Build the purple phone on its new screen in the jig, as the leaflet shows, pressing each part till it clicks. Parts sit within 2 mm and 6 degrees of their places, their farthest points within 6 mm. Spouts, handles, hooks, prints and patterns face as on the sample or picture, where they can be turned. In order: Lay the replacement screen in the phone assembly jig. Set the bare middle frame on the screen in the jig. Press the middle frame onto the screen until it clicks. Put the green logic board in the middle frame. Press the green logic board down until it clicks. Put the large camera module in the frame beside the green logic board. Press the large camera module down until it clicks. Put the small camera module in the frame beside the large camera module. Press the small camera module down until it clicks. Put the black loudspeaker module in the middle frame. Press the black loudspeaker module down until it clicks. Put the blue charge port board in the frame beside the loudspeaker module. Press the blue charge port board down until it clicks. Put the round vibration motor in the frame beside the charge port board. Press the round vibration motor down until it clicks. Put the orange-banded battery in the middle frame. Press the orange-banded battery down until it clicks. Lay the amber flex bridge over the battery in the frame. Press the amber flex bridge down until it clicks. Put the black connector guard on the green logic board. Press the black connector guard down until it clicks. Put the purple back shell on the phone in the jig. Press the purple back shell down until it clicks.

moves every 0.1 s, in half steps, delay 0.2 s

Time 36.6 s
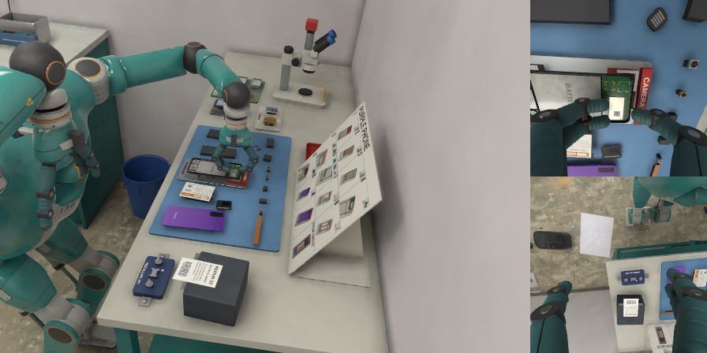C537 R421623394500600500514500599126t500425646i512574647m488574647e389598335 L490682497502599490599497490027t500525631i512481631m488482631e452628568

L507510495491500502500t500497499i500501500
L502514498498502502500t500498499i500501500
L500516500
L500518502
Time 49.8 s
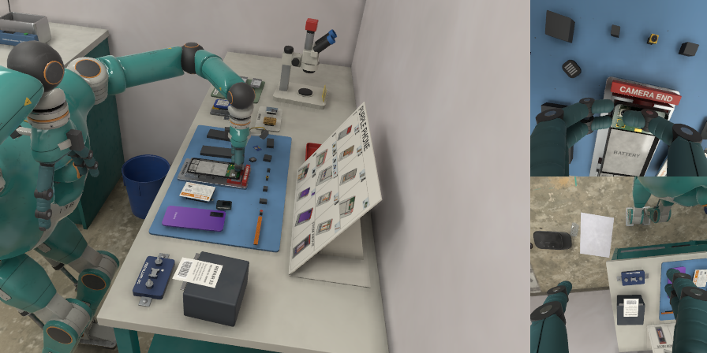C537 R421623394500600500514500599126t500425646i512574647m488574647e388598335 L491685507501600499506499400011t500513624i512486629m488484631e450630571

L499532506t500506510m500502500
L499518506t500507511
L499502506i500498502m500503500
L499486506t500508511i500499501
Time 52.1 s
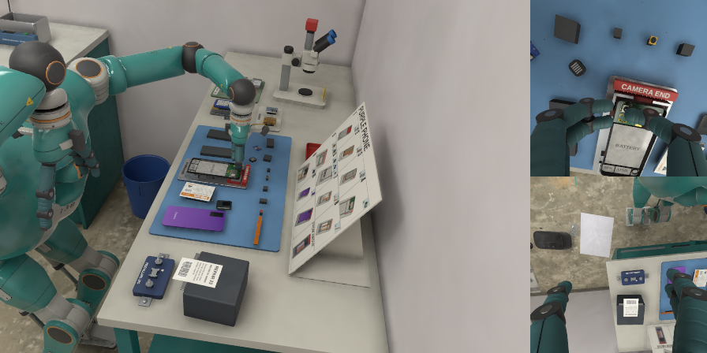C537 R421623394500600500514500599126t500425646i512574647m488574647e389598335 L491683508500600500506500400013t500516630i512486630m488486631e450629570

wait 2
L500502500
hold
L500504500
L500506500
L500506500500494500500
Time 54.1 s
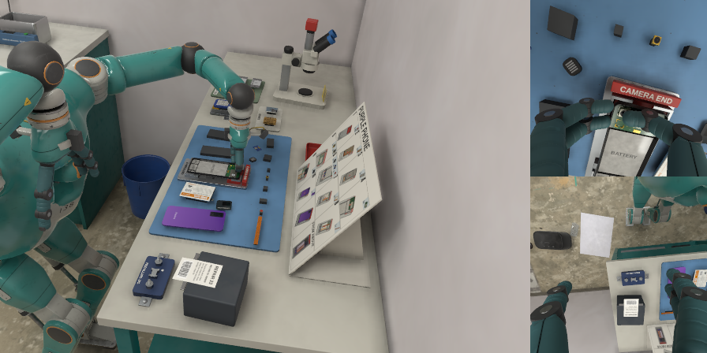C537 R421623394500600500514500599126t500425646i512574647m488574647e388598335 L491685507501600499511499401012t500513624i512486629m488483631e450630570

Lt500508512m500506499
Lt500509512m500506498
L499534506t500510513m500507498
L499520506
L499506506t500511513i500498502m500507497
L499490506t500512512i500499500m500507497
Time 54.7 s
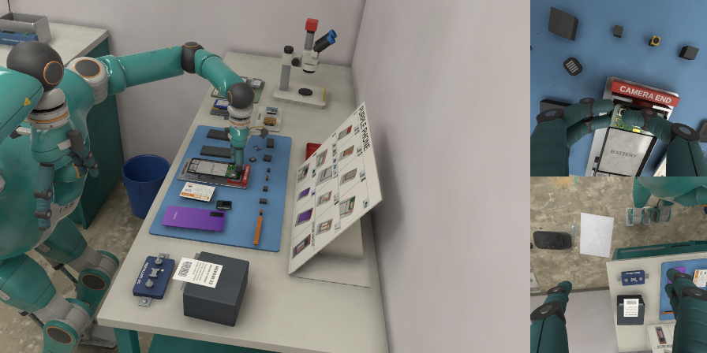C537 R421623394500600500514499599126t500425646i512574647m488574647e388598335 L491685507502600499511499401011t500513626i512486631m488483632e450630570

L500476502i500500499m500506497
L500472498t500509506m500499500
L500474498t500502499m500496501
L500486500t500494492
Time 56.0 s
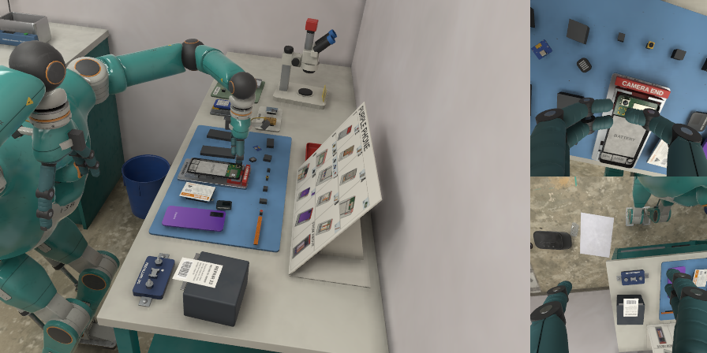C537 R421623394500600500514500599126t500425646i512574647m488574647e388598335 L491678508500600500511500401014t500516630i512485631m488486630e450627570

L499516504
L500522500
L500520500
L500516500
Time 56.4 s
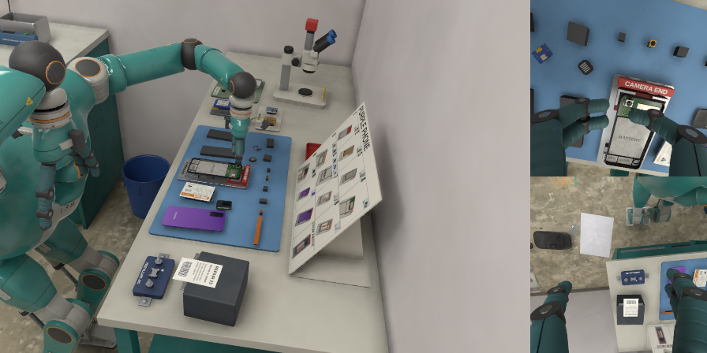C537 R421623394500600500514500599126t500425646i512574647m488574647e388598335 L491679509500600500506500400024t500521630i512481631m488480630e449627571

L500512500
L500508500
hold
hold
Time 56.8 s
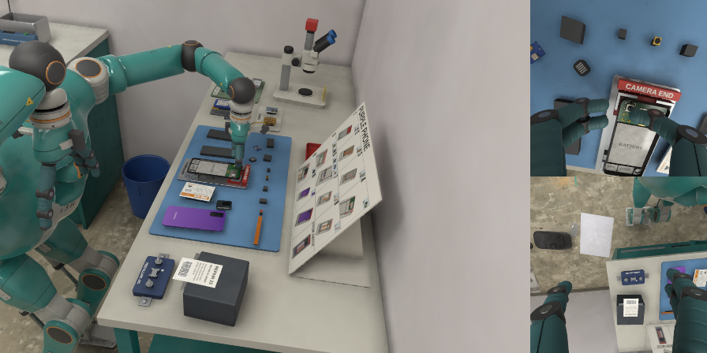C537 R421623394500600500514500599126t500425646i512574647m488574647e388598335 L491682509500600500506500400024t500521630i512480631m488480630e449629571

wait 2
L502502500
L502504500500502500500
L500512500
L500518498
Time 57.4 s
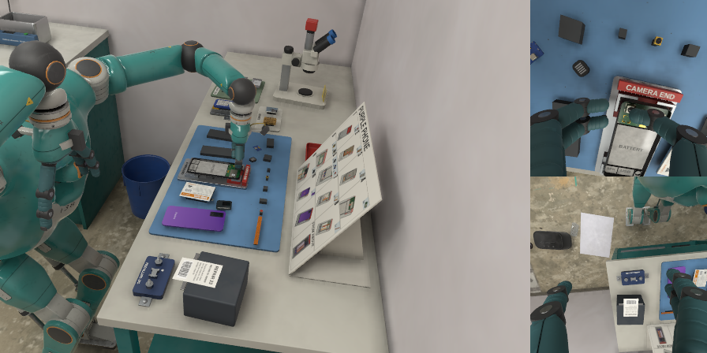C537 R421623394500600500514500599126t500425646i512574647m488574647e388598335 L491683509500600500506500400024t500521630i512480631m488480630e449629571

L500522500
L500528500
L500532502
L499536504t500504505
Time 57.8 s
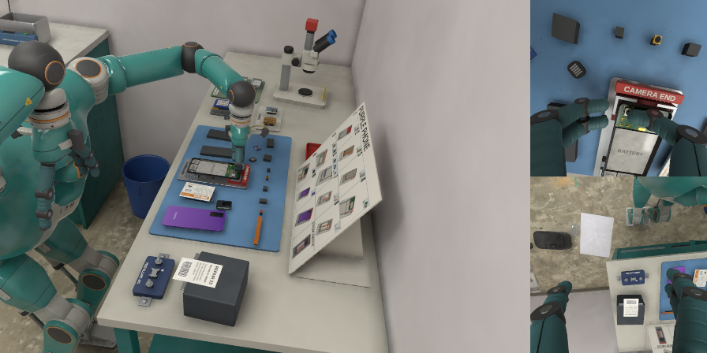C537 R421623394500600500514500599126t500425646i512574647m488574647e388598335 L492685508501600499505499400022t500519626i512480631m488480630e449630571

L499534506t500505507
Lt500507509
Lt500508511
Lt500509512
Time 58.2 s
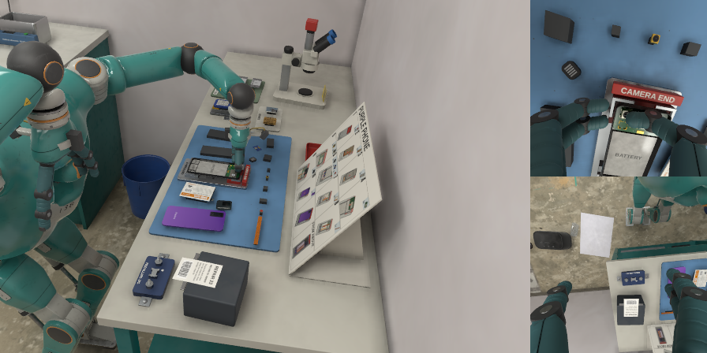C537 R421623394500600500514499599126t500425646i512574647m488574647e388598335 L492686508502600498505498400020t500517622i512480631m488480630e449631571

Lt500510513
Lt500511514
Lt500512514
Lt500513515
L498532508t500514514
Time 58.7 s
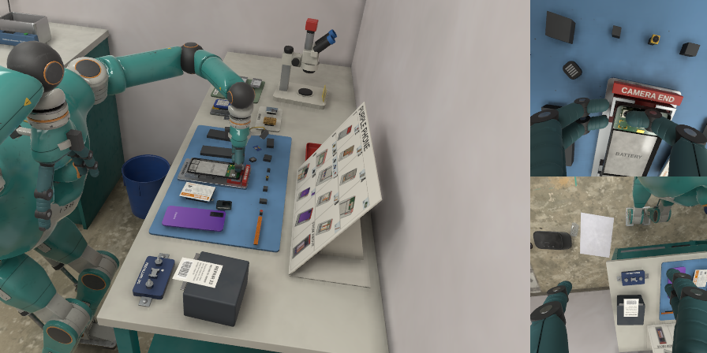C537 R421623394500600500514499599126t500425646i512574647m488574647e388598335 L492685508502600498505498400020t500517624i512480631m488480630e449631571

L498524508t500514514
L498514508t500515513
L499506506t500515513
L499502504t500515511
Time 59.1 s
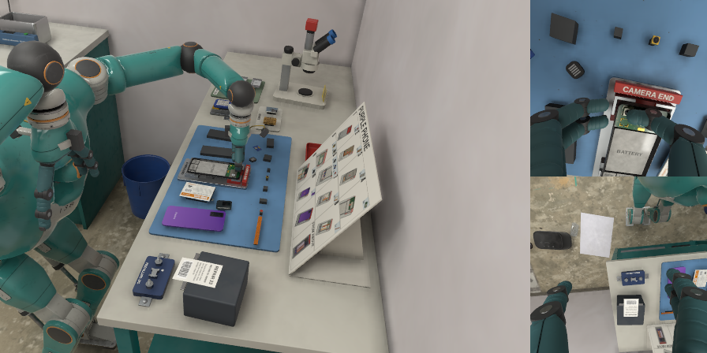C537 R421623394500600500514500599126t500425646i512574647m488574647e388598335 L492684509501600498505498400022t500519629i512480631m488480630e449630572

L500500500
L500500498t500512506
L498502498t500510504
Lt500505500
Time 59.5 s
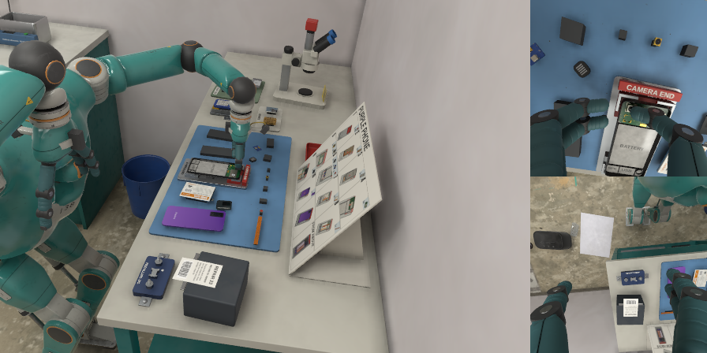C537 R421623395500600500514500599126t500425646i512574647m488574647e389598335 L492682510501600499505499400028t500525636i512480631m488480630e449629572

Lt500496495
Lt500494494
Lt500492494
hold
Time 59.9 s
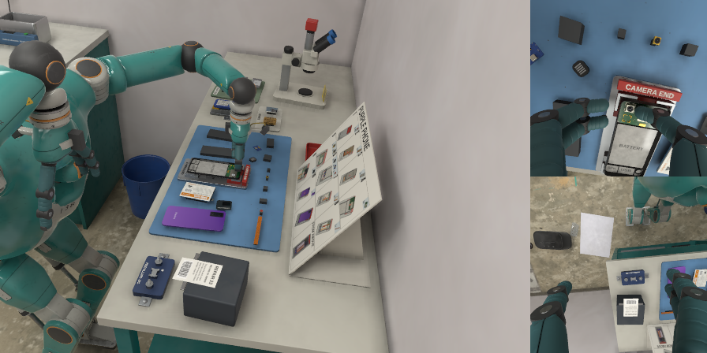C537 R421623394500600500514500599126t500425646i512574647m488574647e388598335 L491683509500600500505500400030t500527634i512480631m488480630e449629571

L502500502498500500500t500499497i500497499m500497500
L501500504494500499500
L499502506490500500500i500497500
L499504504484500499500
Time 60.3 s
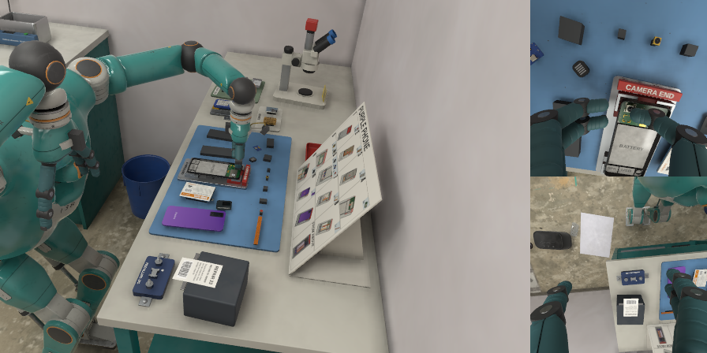C537 R421623394500600500514500599126t500425646i512574647m488574647e388598335 L491682509500600499505499400027t500523630i512479631m488479631e449629572

L500504502480500498500
L500502502478500500500
L500502502480500500500
L500502500484500499500
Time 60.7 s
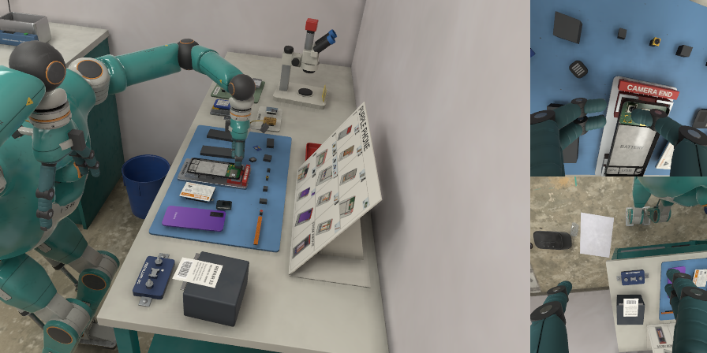C537 R421623394500600500514500599126t500425646i512574647m488574647e388598335 L491683510501599486505486401030t500524629i512477631m488477631e445630576

L500502500490500498500
hold
hold
hold
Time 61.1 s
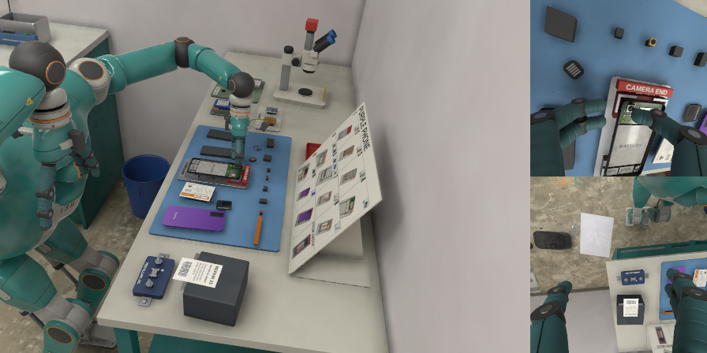C537 R421623394500600500514500599126t500425646i512574647m488574647e388598335 L491683510502597476505476403030t500524629i512477631m488477631e441630580

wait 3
L500504502498498502500
hold
L502504502500498500500
L502504500
L500510500
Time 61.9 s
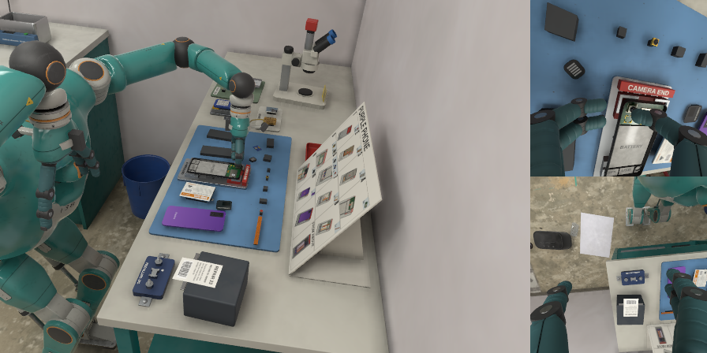C537 R421623394500600500514500599126t500425646i512574647m488574647e388598335 L491684510501597475506475403030t500524629i512477631m488477631e441630581

L500514500e500498500
L498514498
L498518500
L500522500t500501502
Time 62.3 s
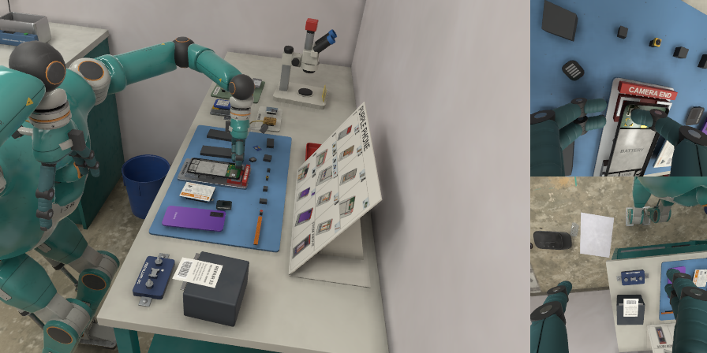C537 R421623394500600500514500599126t500425646i512574647m488574647e388598335 L492685510502597475506475403029t500523628i512477631m488477631e441630581

L500526502t500502504
L500530502
L499532504
L499532504t500503508
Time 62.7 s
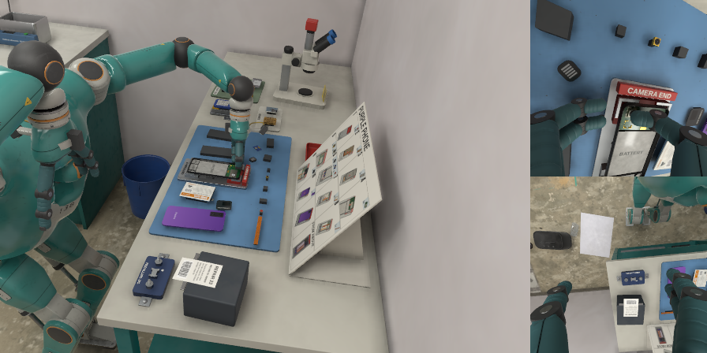C537 R421623394500600500514500599126t500425646i512574647m488574647e388598335 L492686509503597474506474404028t500522625i512477631m488477631e441630581

Lt500504509
Lt500505510
Lt500505511
L499532506t500506512
Lt500507512
Lt500508512
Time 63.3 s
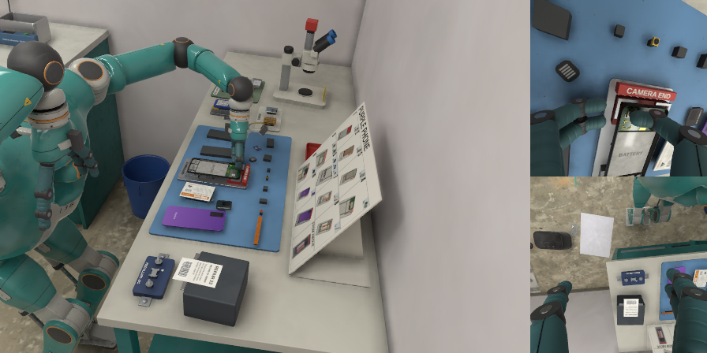C537 R421623394500600500514500599126t500425646i512574647m488574647e388598335 L492686509503596474506474404028t500522625i512477631m488477631e441631581

Lt500508512
Lt500509513
Lt500510513
L499538504
L500542502t500511512
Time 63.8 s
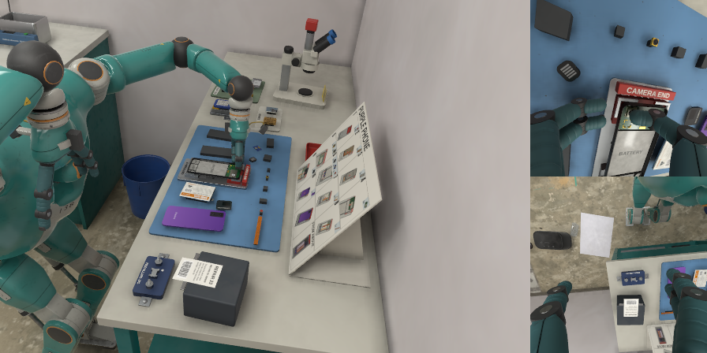C537 R421623394500600500514500599126t500425646i512574647m488574647e388598335 L492686509503596473506473404028t500522627i512477631m488477631e441630581

Lt500511511
L500544502
L500546500t500512511
hold
Lt500513511
hold
Lt500514511
hold
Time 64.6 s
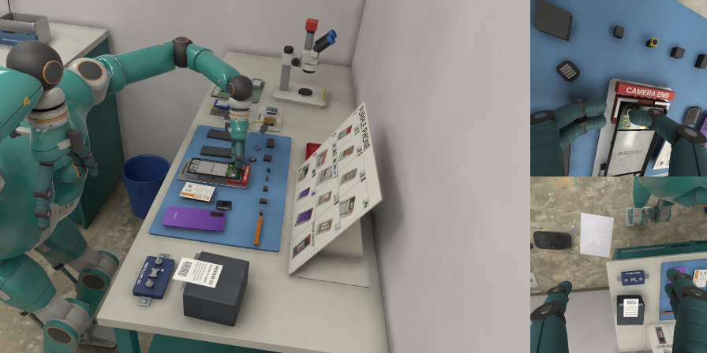C537 R420623394500600500514500599126t500425646i512574647m488574647e389598335 L492686509504596473506473404028t500522627i512477631m488477631e441631581

Lt500514511
hold
Lt500514511
L500540500
L500530500
L500520502
L500510502t500513511
L498500500
L498496498t500511508
